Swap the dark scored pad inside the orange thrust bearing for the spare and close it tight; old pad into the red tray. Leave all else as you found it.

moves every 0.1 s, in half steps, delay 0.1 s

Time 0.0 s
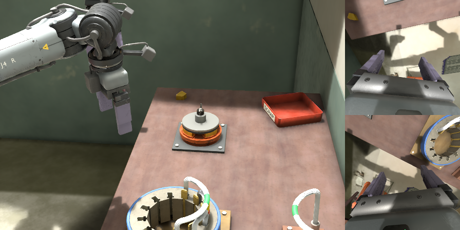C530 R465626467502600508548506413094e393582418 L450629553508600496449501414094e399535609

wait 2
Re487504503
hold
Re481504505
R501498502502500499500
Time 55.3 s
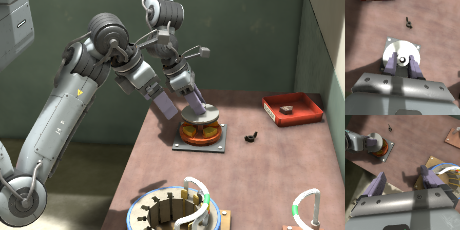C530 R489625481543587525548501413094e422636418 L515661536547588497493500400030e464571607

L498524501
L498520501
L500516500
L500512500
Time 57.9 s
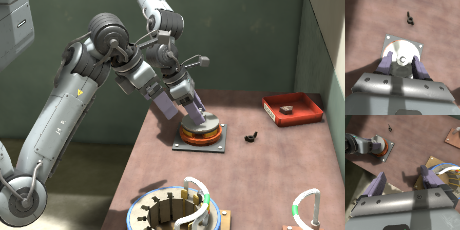C530 R489625481543587525548501413094e422636418 L514665536547588497493500400052e464573607

L494464499499494506490
L519470498500488510500
L545480495501482514500
L568486491499474521500
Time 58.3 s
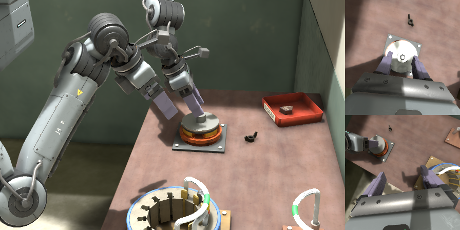C530 R489625481543587525548501413094e422636418 L516659536542591499499500400052e469571603

L582492490497466525500
L588502487496462527500
L587516486494462528500
L575540488492462528500
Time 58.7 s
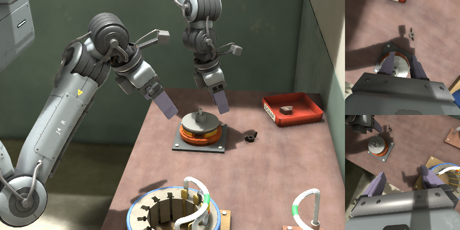C530 R489625481543587525548501413094e422636418 L534658534523597505525499403042e481571586

L564558489489464524500
L549560494491470520500
L537550495494476515500
L526532500496484508500
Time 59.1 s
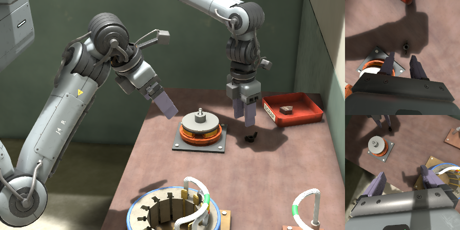C530 R489625481543587525548501413094e422636418 L547670531503600501549500413042e488577566

L514518501498492504500
L507508502500496503500
L504504502
hold
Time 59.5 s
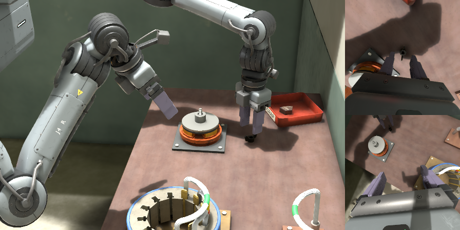C530 R489625481543587525548501413094e422636418 L550673531499600500554500416042e489578561

hold
hold
hold
L500510500
L500520500
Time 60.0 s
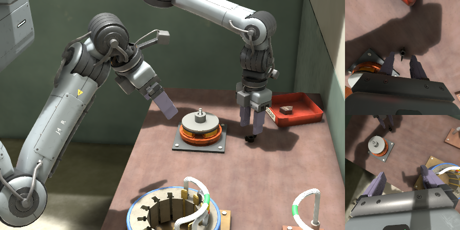C530 R489625481543587525548501413094e422636418 L550674531500600500554500416042e489579561

L500530500
L500536500500502500500
L500532500
L500522500
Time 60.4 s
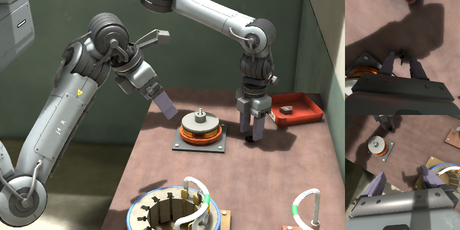C530 R489625481543587525548501413094e422636418 L550681531499600500554500416042e489583557

L500510500
hold
hold
L500500500500500500460
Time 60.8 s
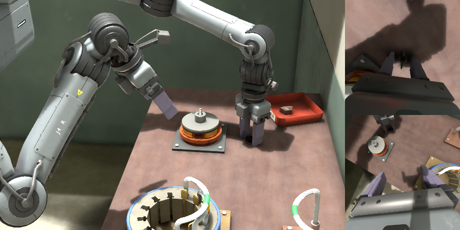C530 R489625481543587525548501413094e422636418 L550683531500600500553500416042e489583556

L500500500500500500460
L500500500500500500460
hold
L500500500500500500460
L500500500500500500473
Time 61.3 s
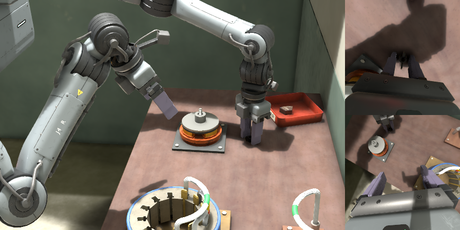C530 R489625481543587525548501413094e422636418 L550683531500600500553500416020e489583556

hold
hold
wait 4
L500490500
L500476500
